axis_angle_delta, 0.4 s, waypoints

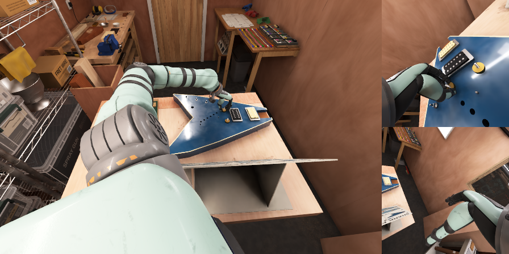R 341 39 573, 0 0 -100, 100 0 0, 81, tips 13 -10 103, 18 89 104, 3 90 105. L 468 512 55, -1 0 -100, -97 26 1, 12, tips 18 -28 104, 20 -55 106, 4 -50 105. Base. Head 60 49. Camera 32 72 604, 32 57 -75, 87 -50 0

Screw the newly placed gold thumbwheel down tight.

right position: 0.0 -0.1 0.0
left position: 0.1 -0.3 0.0; rotation: -0.03 -0.03 -1.00 11.5; gripper: 0.0; thumb: -0.7 -1.5 -0.6; index: -0.1 1.5 -0.5; middle: 0.1 0.5 -0.2
base: 0.0 0.0 0.0
head: -0.1 -0.1
